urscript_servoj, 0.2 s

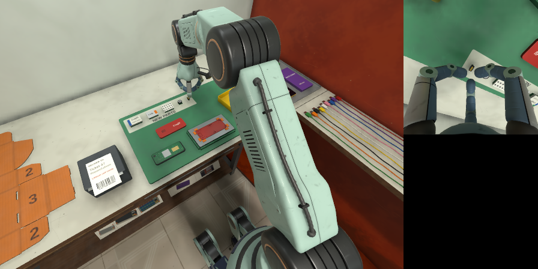R joints 11 37 65 2 66 -102, 591 -114 853, 0 -1 -100, -1 100 -1, 17, tips 0 -16 132, 14 8 133, -14 8 133. Torso joints 144. Base. Camera 46 171 1384, 50 -32 -81, -53 -84 0
servoj([0.1869, 0.6511, 1.1340, 0.0329, 1.1596, -1.7724])
rq_move(225)
set_thumb([0.000, -0.016, 0.132])
set_index([0.014, 0.008, 0.133])
set_middle([-0.014, 0.008, 0.133])
set_torso([0.144])
set_base([0.000, 0.000, 0.0000])

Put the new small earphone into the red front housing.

servoj([0.1731, 0.6785, 1.1096, 0.0323, 1.1548, -1.7557])
